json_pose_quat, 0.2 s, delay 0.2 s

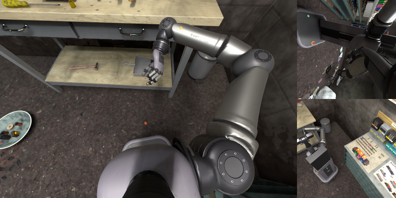R 390 -52 790, -13 73 -67, -98 -17 0, 24, tips 12 14 105, 13 64 105, 5 37 62, -8 34 56. Base. Head -10 64. Camera 112 -12 1164, 43 -8 -90, -17 -98 0
{"arm": {"position": [0.390, -0.052, 0.790], "rotation": [0.261, -0.700, 0.587, 0.313], "gripper": 0.024, "thumb": [0.012, 0.014, 0.105], "index": [0.013, 0.064, 0.105], "middle": [0.005, 0.037, 0.062], "ring": [-0.008, 0.034, 0.056]}, "base": [0.000, 0.000, 0.000], "head": [-0.174, 1.116]}

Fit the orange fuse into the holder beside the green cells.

{"arm": {"position": [0.390, -0.052, 0.742], "index": [0.012, 0.064, 0.106], "middle": [0.005, 0.037, 0.063]}, "head": [-0.173, 1.116]}
